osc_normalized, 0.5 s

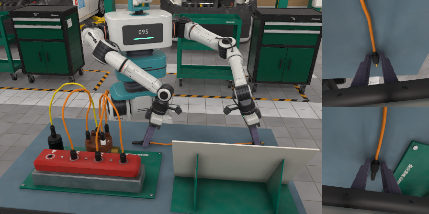R 486 -83 15, -10 -33 -94, 96 -28 0, 30. L 628 390 15, 10 33 -94, -96 27 0, 26. Base. Camera 1558 -322 759, -85 25 -46, 28 96 -1

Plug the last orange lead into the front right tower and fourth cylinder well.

[0.003, -0.001, -0.005, 0.000, 0.000, 0.000, 1.00, 0.003, 0.000, -0.003, -0.004, 0.010, 0.004, 0.98, 0.000, 0.000, 0.000]
